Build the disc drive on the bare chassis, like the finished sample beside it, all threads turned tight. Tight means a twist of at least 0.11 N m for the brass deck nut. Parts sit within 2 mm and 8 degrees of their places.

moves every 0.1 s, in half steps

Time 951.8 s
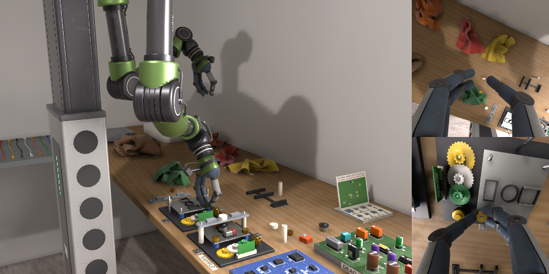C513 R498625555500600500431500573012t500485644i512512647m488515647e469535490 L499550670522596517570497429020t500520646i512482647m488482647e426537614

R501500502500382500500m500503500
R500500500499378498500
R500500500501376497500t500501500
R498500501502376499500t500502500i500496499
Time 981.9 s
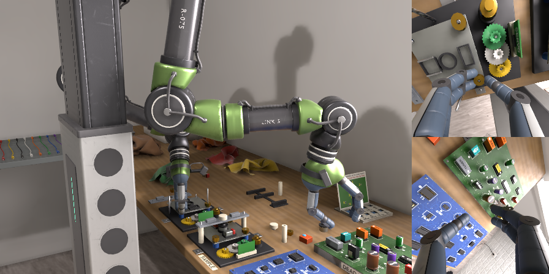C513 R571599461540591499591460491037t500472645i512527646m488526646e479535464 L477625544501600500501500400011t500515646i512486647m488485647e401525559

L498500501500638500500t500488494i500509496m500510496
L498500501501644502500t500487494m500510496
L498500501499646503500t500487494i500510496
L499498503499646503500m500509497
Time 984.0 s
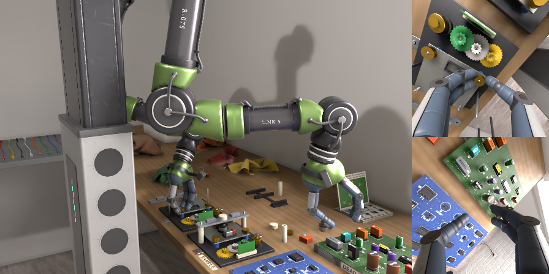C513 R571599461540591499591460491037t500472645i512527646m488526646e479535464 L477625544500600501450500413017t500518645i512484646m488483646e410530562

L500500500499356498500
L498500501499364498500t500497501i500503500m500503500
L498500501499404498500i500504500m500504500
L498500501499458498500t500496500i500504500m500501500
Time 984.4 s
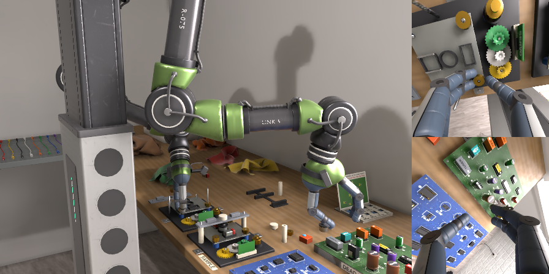C513 R571599461540591499591460491037t500472645i512527646m488526646e479535464 L477625544499600500523500403014t500516645i512486646m488484646e400525559

L500500500499528498500t500495500i500501500m500498500
L499500498500586500500t500498499i500501500m500501500
L497500499500624500500t500494497i500505498m500506498
L496500500500638500500t500489495i500509497m500510497
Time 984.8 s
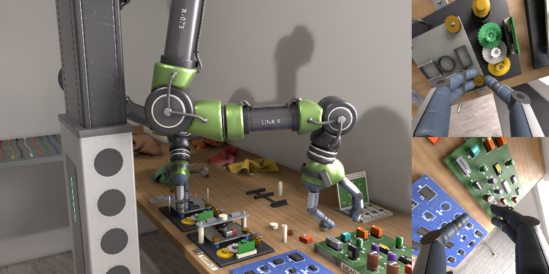C513 R571599461540591499591460491037t500472645i512527646m488526646e479535464 L477625544501600501491501400011t500514645i512486647m488485646e403527559

L496500501499644503500t500488495i500510496m500510497
L498500501499644503500m500509497
L498498501501644502500
L498498501501636502500t500492497i500506498m500506498
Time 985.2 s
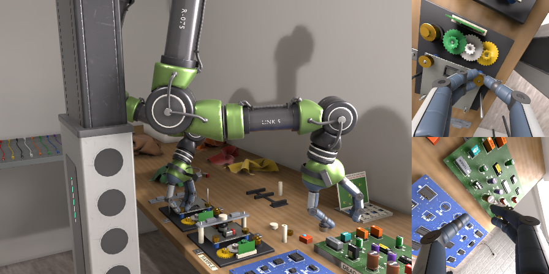C513 R571599461540591499591460491037t500472645i512527646m488526646e479535464 L476625544501600500421501438009t500513645i512488646m488487646e413531565

L498498501501596502500t500497499i500502499m500502499
L500498500501542502500t500501500i500499500m500499500
L500500500501472502500t500502500i500498500m500498500
L502500499500414500500t500503500i500497500m500497500
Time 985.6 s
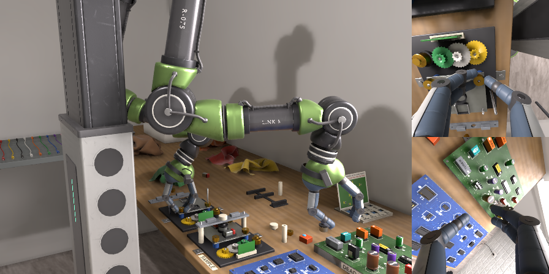C513 R571599461540591499591460491037t500472645i512527646m488526646e479535464 L476625545500600500405500468012t500515645i512487646m488485646e417532568

L501500497500378500500
L501500497500362500500
L499500498500358500500
L500500500500356500500i500499500m500499500
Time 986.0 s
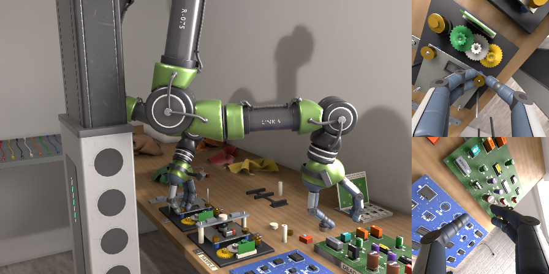C513 R571599461540591499591460491037t500472645i512527646m488526646e479535464 L477625544500600501450501413016t500517645i512485646m488483646e409530562

L500500500499356498500
L501498502499362498500t500497501i500503501m500503501
L498498501497404499500t500496501
L498500501497458499500t500495500i500504500m500504500
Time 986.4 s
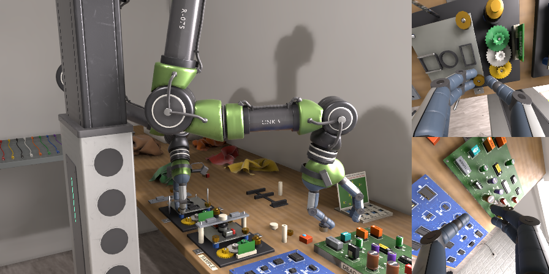C513 R571599461540591499591460491037t500472645i512527646m488526646e479535464 L477625544499600500523501403013t500515646i512486647m488484647e400525559

L498500501499530498500t500498500i500501500m500501500
L497502499501586497500t500494497i500504498m500504498
L497502499500622500500t500490495i500508497m500507497
L497500499500638500500t500486494i500510496m500509497
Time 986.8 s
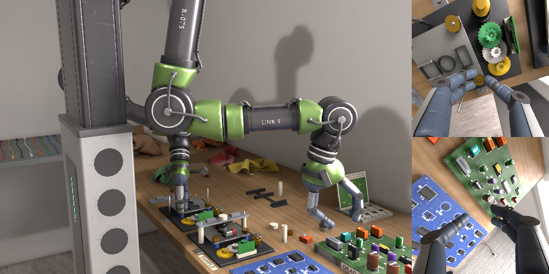C513 R571599461540591499591460491037t500472645i512527646m488526646e479535464 L477625544501600501491501400010t500514645i512487646m488486646e403527559

L498500501499642503500i500510496
L498500501499644503500t500488495
L499500503501644502500
L499498503501638502500t500491496i500507497m500505498
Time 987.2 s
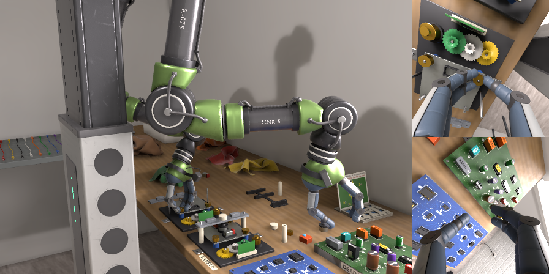C513 R571599461540591499591460491037t500472645i512527646m488526646e479535464 L476625544501600500421501438008t500513645i512487646m488487646e413531565

L500498500501596502500t500497499i500503499m500502499
L500498500501542502500t500501500i500499500m500499500
L502500499500472500500t500502500i500498500m500498500
L501500497500414500500t500503500i500496500m500497500
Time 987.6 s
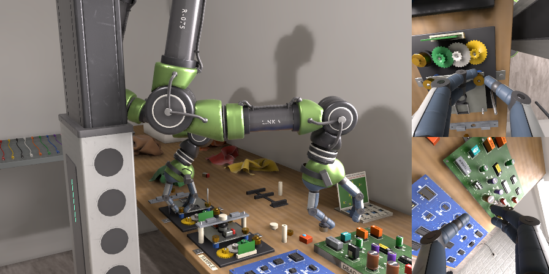C513 R571599461540591499591460491037t500472645i512527646m488526646e479535464 L476625545500600500405500468012t500515645i512486646m488486646e417532568

L501500497500378500500m500497500
L501500497500362500500m500497500
L500500500500358500500
L500500500500356500500
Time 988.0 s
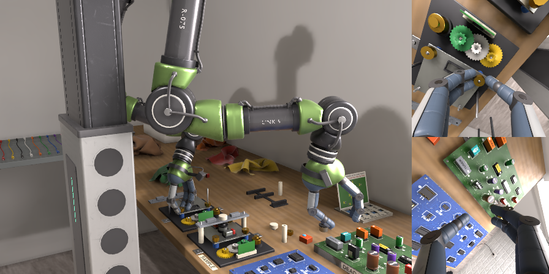C513 R571599461540591499591460491037t500472645i512527646m488526646e479535464 L477625544500600501450501413017t500517645i512484646m488483646e409529562

L500500500497356499500
L500498500499364498500t500496500i500502501m500503501
L500498500499404498500t500495500i500503501
L498500501499458498500i500504500m500504500
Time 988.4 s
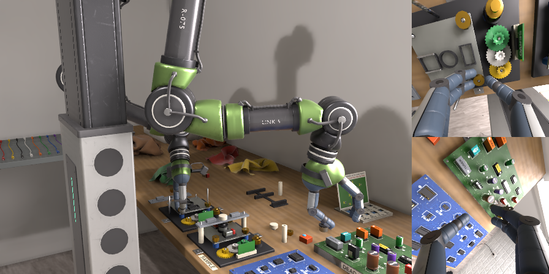C513 R571599461540591499591460491037t500472645i512527646m488526646e479535464 L477625544499600500523501403013t500515646i512485647m488484647e400525559

L498500501499528498500t500501500i500505500m500505500
L498502501500586500500i500500499m500506500
L500500500500622500500t500497499i500501500m500501500
L499500498500640500500t500491497i500504498m500501499
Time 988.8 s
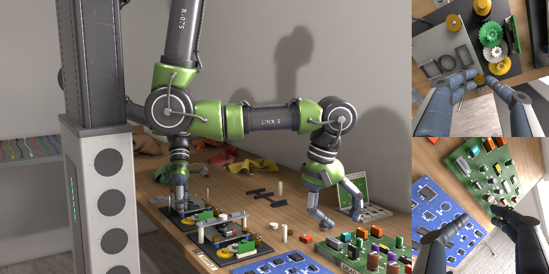C513 R571599461540591499591460491037t500472645i512527646m488526646e479535464 L477625544500600501492501400012t500516646i512485647m488488647e403526559

L500500500498644501500t500487495i500510497m500503498
L500500500499646503500t500485494i500512496m500507497
L500500500499646503500m500508497
L500500500501640502500t500487495
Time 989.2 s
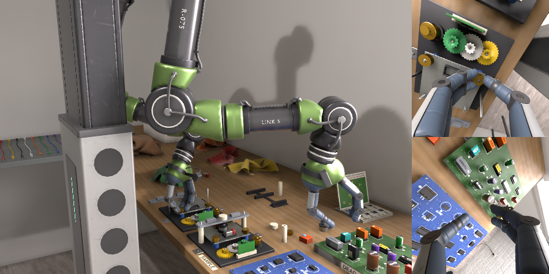C513 R571599461540591499591460491037t500472645i512527646m488526646e479535464 L476625544501600500422501438008t500513645i512487646m488487646e413531565

L500500500501602502500t500488495
hold
hold
hold
